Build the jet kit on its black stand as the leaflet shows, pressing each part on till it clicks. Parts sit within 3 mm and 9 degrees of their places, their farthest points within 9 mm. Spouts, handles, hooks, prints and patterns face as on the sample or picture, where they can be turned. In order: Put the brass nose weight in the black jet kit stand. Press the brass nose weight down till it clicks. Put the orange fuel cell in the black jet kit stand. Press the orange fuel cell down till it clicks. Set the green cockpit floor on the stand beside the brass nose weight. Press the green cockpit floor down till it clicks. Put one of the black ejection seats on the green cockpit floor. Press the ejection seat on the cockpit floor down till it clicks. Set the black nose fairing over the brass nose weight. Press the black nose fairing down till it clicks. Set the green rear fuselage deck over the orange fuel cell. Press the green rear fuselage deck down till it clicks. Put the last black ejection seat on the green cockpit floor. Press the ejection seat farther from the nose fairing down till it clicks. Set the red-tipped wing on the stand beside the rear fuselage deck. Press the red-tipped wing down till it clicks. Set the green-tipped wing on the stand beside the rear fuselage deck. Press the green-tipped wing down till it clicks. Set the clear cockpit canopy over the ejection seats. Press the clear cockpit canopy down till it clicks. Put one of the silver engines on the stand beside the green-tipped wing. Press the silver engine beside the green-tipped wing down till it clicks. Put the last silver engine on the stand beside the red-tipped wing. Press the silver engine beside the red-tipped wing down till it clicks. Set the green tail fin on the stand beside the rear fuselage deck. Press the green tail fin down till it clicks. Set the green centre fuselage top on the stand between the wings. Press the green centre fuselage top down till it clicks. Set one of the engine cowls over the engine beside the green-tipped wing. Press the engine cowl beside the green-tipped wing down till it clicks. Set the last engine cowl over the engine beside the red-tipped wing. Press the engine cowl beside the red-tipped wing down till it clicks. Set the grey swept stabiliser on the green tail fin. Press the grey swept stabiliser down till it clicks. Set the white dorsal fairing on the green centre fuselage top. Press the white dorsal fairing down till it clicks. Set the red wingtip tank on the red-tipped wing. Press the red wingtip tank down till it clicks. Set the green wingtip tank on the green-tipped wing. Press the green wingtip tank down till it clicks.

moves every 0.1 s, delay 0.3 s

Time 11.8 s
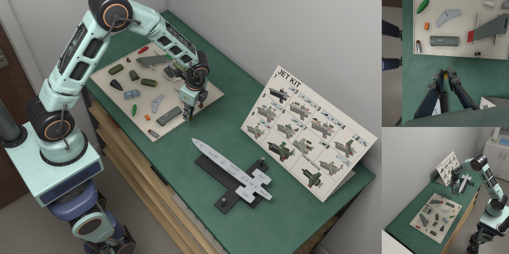C553 R497771465489599508553499584013e449637443

R508508479500504500500e509506496
R504506490
hold
hold
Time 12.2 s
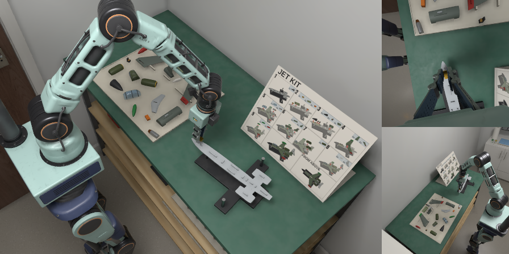C553 R506772444490599510567500574013e455638435

hold
hold
hold
R500502502
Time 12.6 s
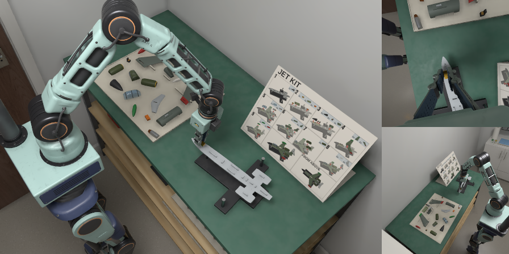C553 R507773441490599510568500573013e456639434

R500505504500499500500
R500508504
R500509502
R500507501
R500504500
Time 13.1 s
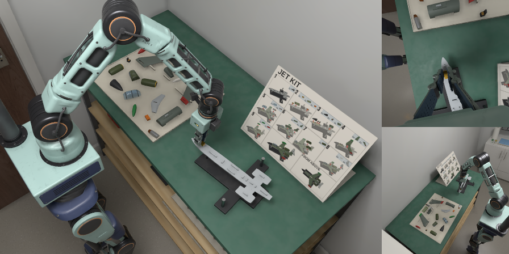C553 R507774442490599510568500573013e456640435

hold
hold
hold
R500500500499500500510
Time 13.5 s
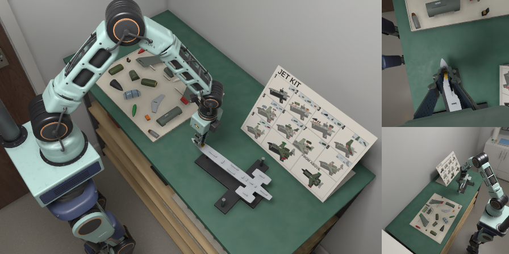C553 R507777443490599509568500574013e458641435

R500500500499500500507
hold
hold
hold
R500498500
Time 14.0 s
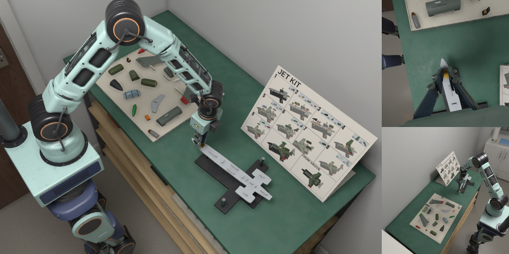C553 R507777443490599509568500574021e458642436

R500495500500500499500
R500492500499500498500
R499492500497500497500
R499495500495500496500
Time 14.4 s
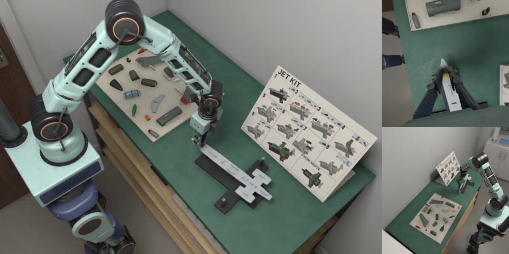C553 R507777443490599509568500574020e458641436

R500498501496500496500
hold
R500500499499500499500
hold
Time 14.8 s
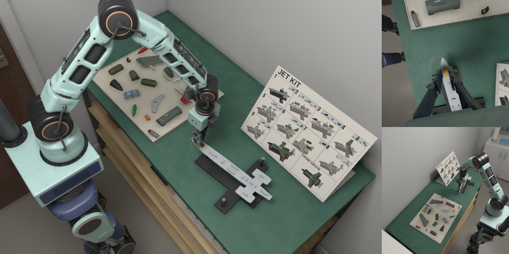C553 R507774443495600504568500574020e454639438

hold
hold
R501502500500500500480
R500503500
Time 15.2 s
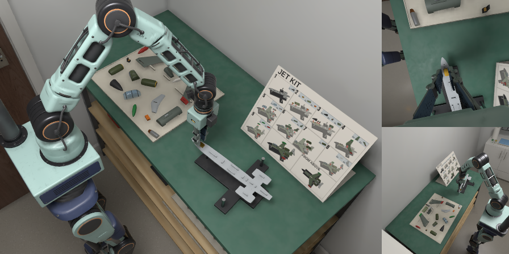C553 R507774443497600503568500574020e452638439

R500504500
R500505500
R500507500
R500509500
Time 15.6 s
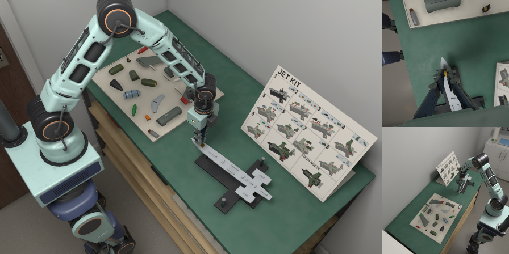C553 R507775443497600503568500574004e453638439

R500510500
R500511500
R500514500500499501500
R500516500
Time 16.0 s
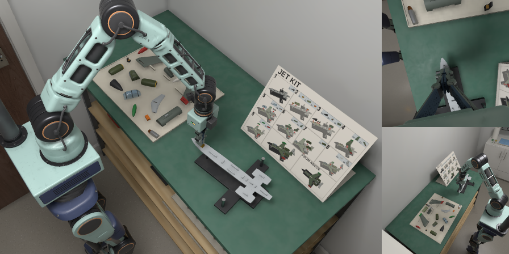C553 R507777443497600503568500574000e454640440

hold
hold
R500511500
R500506500
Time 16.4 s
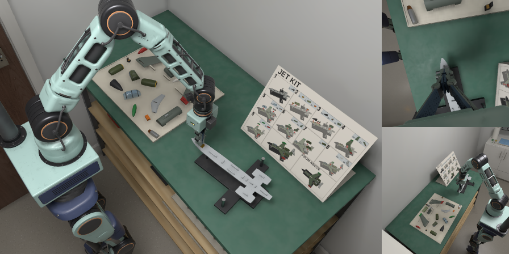C553 R507777443498600502567500574000e455640440

R500502500
R500500500
hold
hold
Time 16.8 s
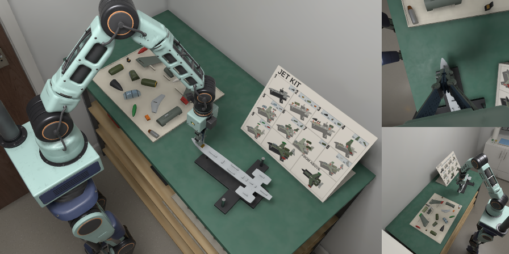C553 R507777443497600502567500574000e454640440

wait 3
R500499500
R500497500
R500497500
R500498500
R500501500
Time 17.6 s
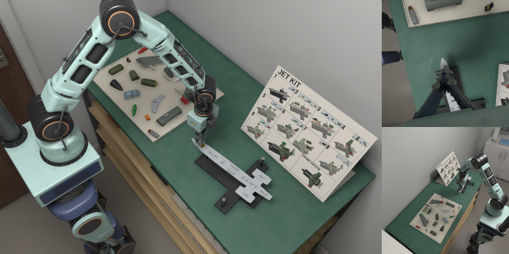C553 R507777443496600503567500574000e454640439

R500503500
R500503500
hold
hold
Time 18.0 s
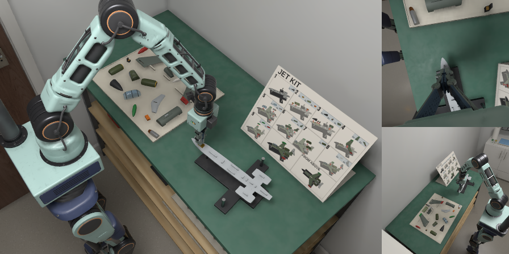C553 R507776443496600503567500574000e454639439

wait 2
R500497500500500500523
R499493502
R490491509500502500500
R478492517500503499500
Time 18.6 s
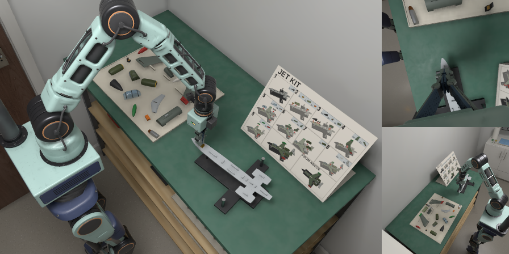C553 R507777443496600503567500574000e454640439

R464499528499505499500
R453505538499508499500
R448510543499510499500
R447512542499510499500
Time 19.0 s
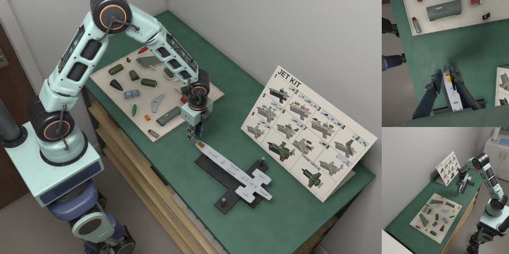C553 R500774448497600503569500572023e449636441

R447513541499510500500
R448514541499510500500
R451514539499509499500
R458511534500507499500
